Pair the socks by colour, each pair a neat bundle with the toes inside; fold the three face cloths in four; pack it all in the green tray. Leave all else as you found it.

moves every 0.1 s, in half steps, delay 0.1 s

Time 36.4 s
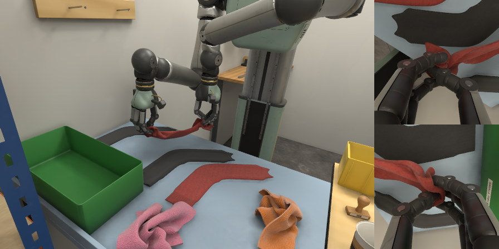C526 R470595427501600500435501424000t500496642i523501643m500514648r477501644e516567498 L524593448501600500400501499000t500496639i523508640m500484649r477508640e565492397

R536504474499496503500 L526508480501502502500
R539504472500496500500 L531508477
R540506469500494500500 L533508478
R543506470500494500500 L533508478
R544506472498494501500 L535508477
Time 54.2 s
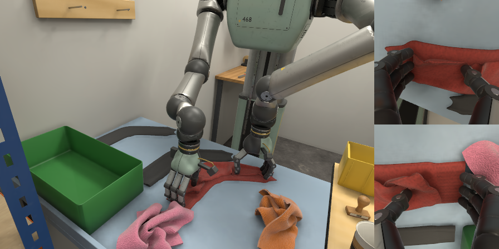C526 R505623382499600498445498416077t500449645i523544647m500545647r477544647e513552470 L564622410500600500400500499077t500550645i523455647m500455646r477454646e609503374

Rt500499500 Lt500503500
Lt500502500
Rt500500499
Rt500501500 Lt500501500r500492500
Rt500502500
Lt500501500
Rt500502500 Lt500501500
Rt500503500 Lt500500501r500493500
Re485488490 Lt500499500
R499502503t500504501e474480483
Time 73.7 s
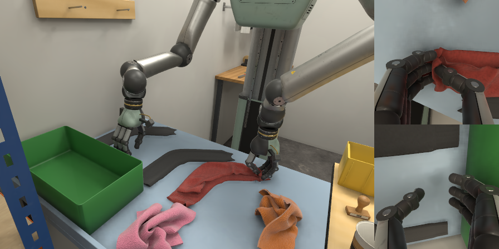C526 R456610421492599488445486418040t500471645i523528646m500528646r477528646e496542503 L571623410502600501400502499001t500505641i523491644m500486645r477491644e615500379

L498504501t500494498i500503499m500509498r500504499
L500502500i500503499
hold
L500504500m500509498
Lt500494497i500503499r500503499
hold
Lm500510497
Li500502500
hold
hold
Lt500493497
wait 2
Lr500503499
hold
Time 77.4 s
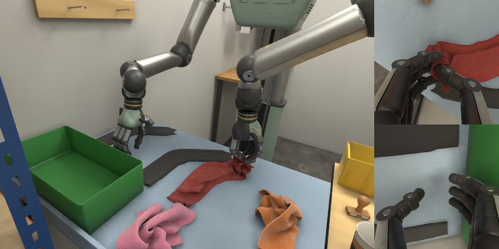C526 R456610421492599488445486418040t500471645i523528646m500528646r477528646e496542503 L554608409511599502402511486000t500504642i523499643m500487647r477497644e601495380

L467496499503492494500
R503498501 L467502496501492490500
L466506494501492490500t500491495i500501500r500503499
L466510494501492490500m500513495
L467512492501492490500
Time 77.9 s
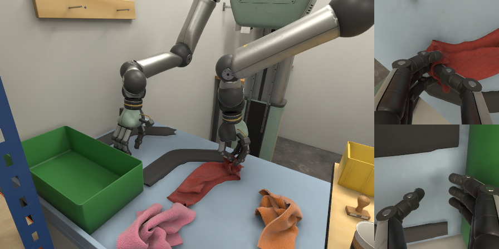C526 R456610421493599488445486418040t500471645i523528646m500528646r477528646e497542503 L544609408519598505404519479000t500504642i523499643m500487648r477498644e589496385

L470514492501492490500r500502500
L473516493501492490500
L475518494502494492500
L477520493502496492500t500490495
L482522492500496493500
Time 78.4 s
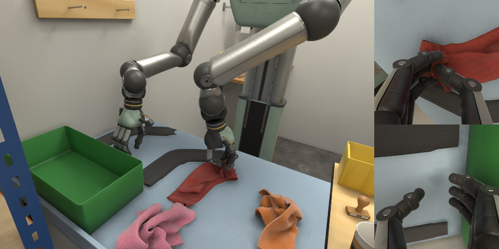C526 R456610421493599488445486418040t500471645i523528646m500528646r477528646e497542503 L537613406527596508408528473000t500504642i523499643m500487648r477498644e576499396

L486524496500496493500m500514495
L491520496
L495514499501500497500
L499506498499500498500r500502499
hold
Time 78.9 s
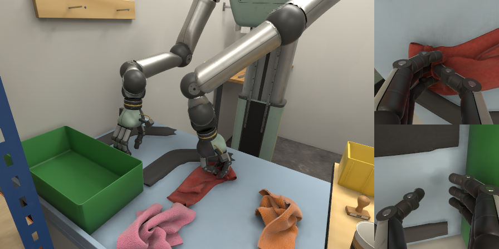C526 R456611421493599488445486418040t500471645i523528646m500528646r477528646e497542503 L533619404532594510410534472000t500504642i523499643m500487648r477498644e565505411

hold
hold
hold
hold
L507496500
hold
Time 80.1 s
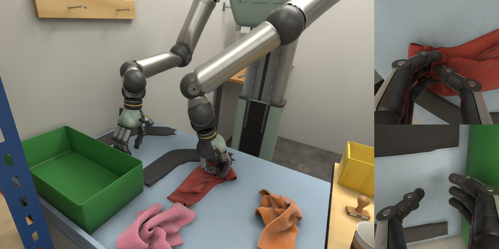C526 R456611421493599488445486418040t500471645i523528646m500528646r477528646e497542503 L533619404532594510410534471000t500504642i523498644m500487648r477497644e565505412

Lt500514503r500488502
Lm500497500r500494501
Lt500504500
Lt500501500
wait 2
R504498502499500503500 L500498500499500503500
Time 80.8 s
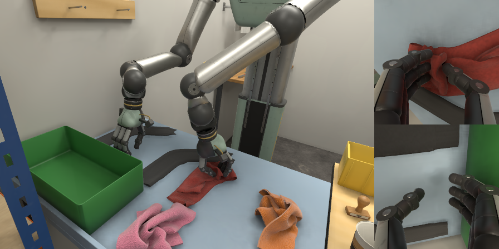C526 R456611421493599488445486418040t500471645i523528646m500528646r477528646e497542503 L533619404532594510410534471016t500518645i523484647m500484647r477484647e565505412

R505498504498500504500 L495500499499500505500
R507498508495500503500 L491500496498500508500
R508498509493500504500 L487498494497500511500
R508498509493498504500 L484498493497498511500
R509496507495498503500 L485496495497496511500
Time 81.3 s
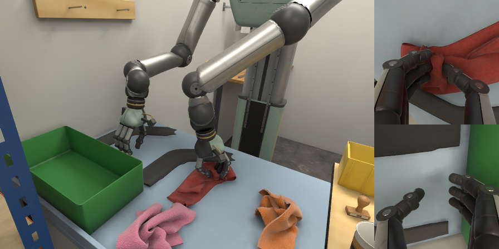C526 R457611422490598485445482418040t500471645i523528646m500528646r477528646e497543507 L530619403527596508409528471017t500518645i523484647m500484647r477484647e567504409

R509496507495500503500 L484492496496494514500
R507496508 L487486494494490513500
R508498509498500504500 L487482494494490513500
R507496508 L488478495495490512500t500501500i500498500m500499500r500499500
R507496508497500502500 L489476497495488512500t500505500i500494500m500495500r500495500
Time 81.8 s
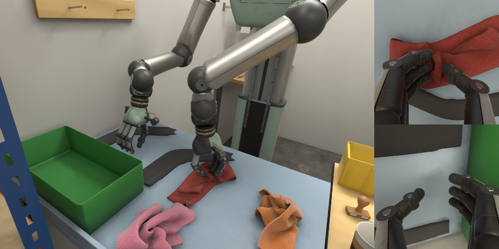C526 R458610424487597481446477419040t500471645i523528646m500528646r477528646e497544513 L525617402516599506408517464017t500518645i523484647m500484647r477484647e572502401

R508496509 L489476497494486510500t500506500i500494500m500494500r500494500
R509496511497500502500 L491476496494482510500
R509496511 L491476496495480512500
R511496510497500502500 L494480497496480509500m500499500r500499500
R511496510 L495480499498482508500
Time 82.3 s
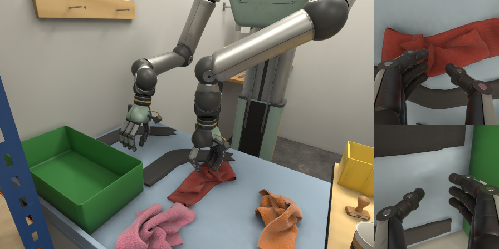C526 R460610427486597479447474419040t500471645i523528646m500528646r477528646e498545518 L521611400504600502414505449028t500523645i523478647m500478647r477478647e579499394

R508498509498500501500 L496482500497486506500
R507498508498500501500 L499486498499490505500
L500492500499494503500
hold
hold
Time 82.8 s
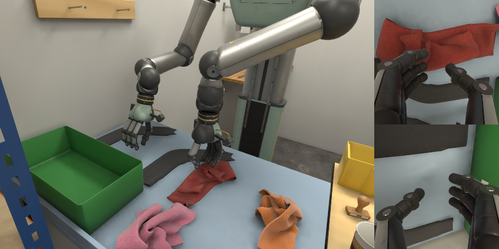C526 R461609428485596477447472420040t500471645i523528646m500528646r477528646e499545521 L519608400500600501420500440028t500524645i523478647m500478647r477478647e582498391

R501498502
B501500500
B508500500
B519500500
B528500500
B529500500
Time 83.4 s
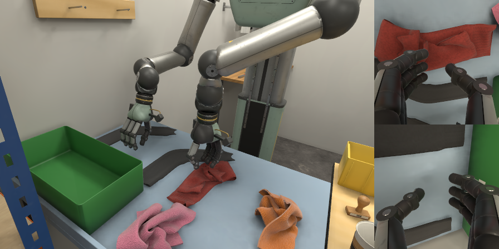C526 R459609426484596477447472420040t500471645i523528646m500528646r477528646e497545518 L518607398500600500420500440028t500524645i523478647m500478647r477478647e580498388

B522500500
hold
hold
hold
hold
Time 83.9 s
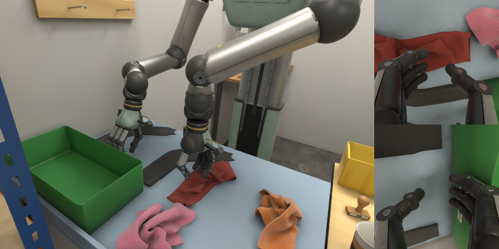C526 R453610417485596477447473420040t500471645i523528646m500528646r477528646e492546511 L512608389500600501420501440028t500524645i523478647m500478647r477478647e576498380

hold
hold
hold
hold
hold
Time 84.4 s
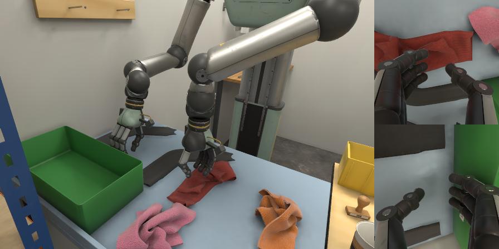C526 R454610417485596477447473420040t500471645i523528646m500528646r477528646e492545511 L512608389500600501420501440028t500524645i523478647m500478647r477478647e575498381

hold
L499502498500494500500t500501500i500499500m500499500r500499500
L495508491498488501500
L492512491498482501500
L492514491498476501500
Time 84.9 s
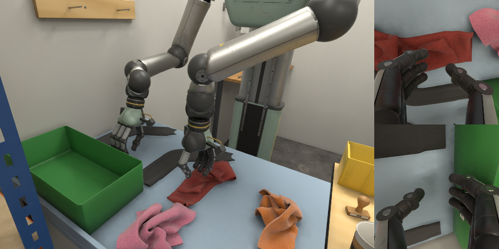C526 R454609418485596477447472420040t500471645i523528646m500528646r477528646e492545511 L512608389500600500423500437029t500524645i523478647m500477647r477477647e575499381

L493518492498472501500
L493522492498472504500
L493522492498474504500
L494524494498478501500
L498524497498488501500
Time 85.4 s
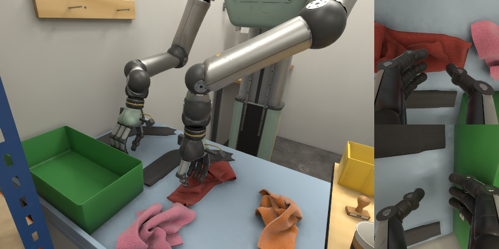C526 R454609418485596477447472420040t500471645i523528646m500528646r477528646e492545511 L509613386499600499439498421030t500525645i523477647m500477647r477477647e573503385

L499524498
L500518500
L503512501
L504506500
hold
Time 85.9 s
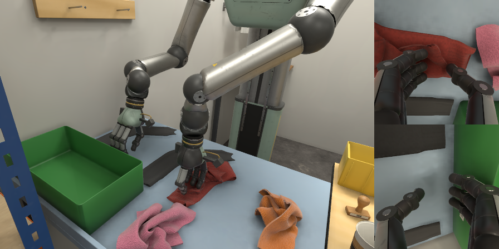C526 R454609418485596477447473420040t500471645i523528646m500528646r477528646e492545511 L508620385498600498445497417030t500525645i523477647m500477647r477477647e571506389

hold
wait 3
L500498500
hold
hold
hold
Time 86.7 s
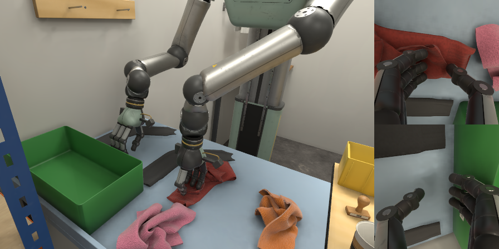C526 R454609418485596477447473420040t500471645i523528646m500528646r477528646e492545511 L508620385498600498445497417030t500525645i523477647m500477647r477477647e571507390

hold
L503500501
L503502501
hold
L503500501
L503502501
hold
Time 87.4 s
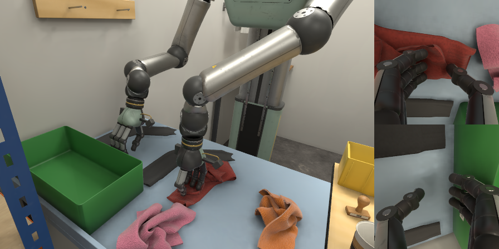C526 R454609418485596477447473420040t500471645i523528646m500528646r477528646e492545511 L508621385498600498445497417030t500525645i523477647m500477647r477477647e570507390

L504500502
L503500501
Li500499500
L503500501
hold
hold
L503500501
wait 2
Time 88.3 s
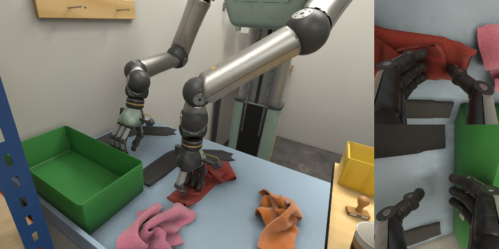C526 R454609418485596477447472420040t500471645i523528646m500528646r477528646e492545511 L508622385498600498445497417030t500525645i523477646m500477647r477477647e570507391

L504500502t500498500m500501500r500501500
L505502504502498499500t500493498i500503499m500503499r500503499
L508502505t500488496i500506498m500506498r500506498
L506500506502500499500t500484494i500508498m500508498r500509498
L505500504t500486495m500507498
L505500504502500499500i500505499m500506499r500506499
Lt500494498i500505499m500505499r500505499
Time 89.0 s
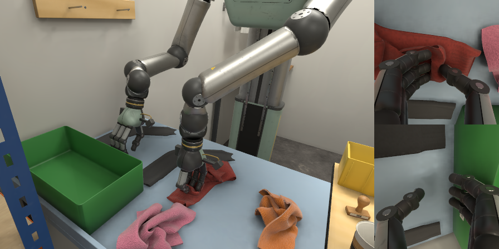C526 R454609418485596477447472420040t500471645i523528646m500528646r477528646e492545511 L508622386500600499445499416012t500513641i523483645m500483645r477483645e570508391

L505500504t500495499m500505499r500504499
L505500504502500499500i500504500r500504500
L505498504i500504500m500505500r500503500
L505498504t500496499m500505499r500503500
L506500503502500499500t500496499i500504500m500506499
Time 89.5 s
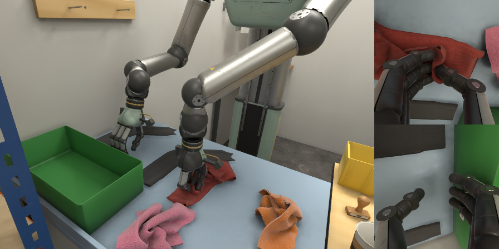C526 R454609418485596477447472420040t500471645i523528646m500528646r477528646e492545511 L509622387501600501445501416001t500506640i523489644m500487645r477490644e569508392

L506500506t500495499r500503500
L506500506i500503500m500506499
Lt500494498m500507498
L504498502503500501500i500503499r500503499
Lt500493497
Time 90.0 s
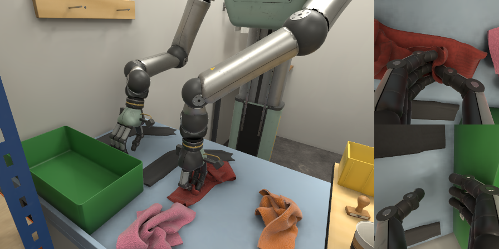C526 R454609418485596477447472420040t500471645i523528646m500528646r477528646e492545511 L509622388501600501445502416000t500506641i523492644m500488646r477493644e569508392

L503500501500500500500m500508497
Li500502500m500508498
hold
hold
L505494501498502501500t500493497r500502500
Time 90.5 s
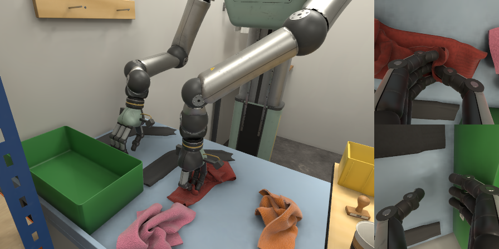C526 R454609418485596477447472420040t500471645i523528646m500528646r477528646e492545511 L509622388501600502445502416000t500506641i523494644m500488646r477494644e569508392

L506486503496504505500m500509497
L508478505494508506500t500492497
L509474507492508507500i500502500
L512472509491510508500
L513474511490512511500t500492496m500510496r500502499
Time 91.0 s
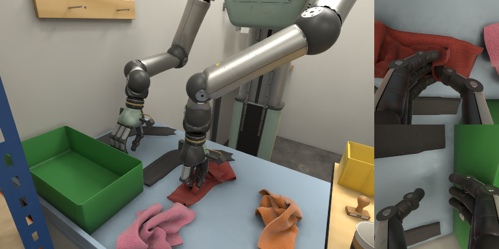C526 R454609418485596477447473420040t500471645i523528646m500528646r477528646e492545511 L510618389498600498441497419000t500505641i523495644m500487647r477496644e574506386

L514476512490514511500i500502499
L519478517491518512500
L521480520491520512500
L524482521491522512500m500511497
L525484522489522513500
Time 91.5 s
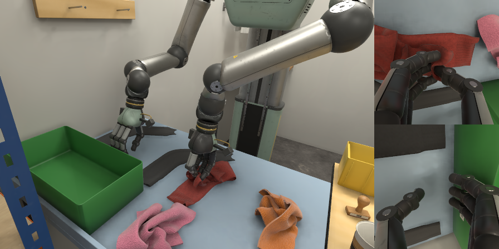C526 R454609418485596477447473420040t500471645i523528646m500528646r477528646e492545511 L514612392487599490431483430000t500505642i523497643m500487647r477496644e585503378

L525488522491520512500
L527494521491522512500t500492496m500511496
L526500520491522512500
L529506518491520512500
L529508518493520511500
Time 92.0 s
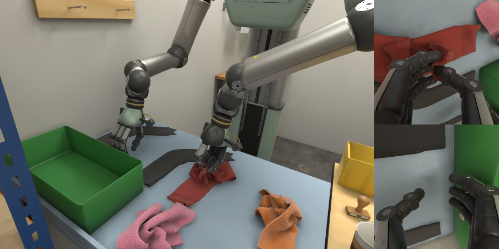C526 R454609418485596477447473420040t500471645i523528646m500528646r477528646e492545511 L520610397474596485422471445000t500505642i523497643m500487647r477497644e595501373

L531510517493520511500
L530510515492520514500
L528512512493516511500
L527514510495512508500e528506497
L524516509499510505500e531514501
